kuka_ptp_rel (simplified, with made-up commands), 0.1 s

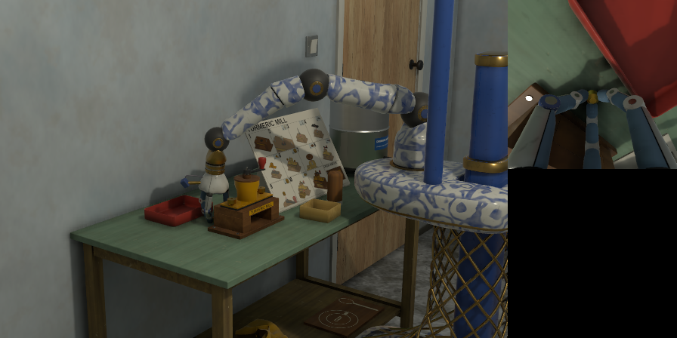R joints -45 69 -5 56 -2 50 114, 536 413 16, 12 -2 -99, 36 -93 7, 13, tips 0 -15 146, 13 9 146, -11 5 146. Torso joints 528. Base. Camera -855 2074 750, 57 -78 -26, -80 -60 0

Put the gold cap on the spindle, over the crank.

GRIP(0.0)
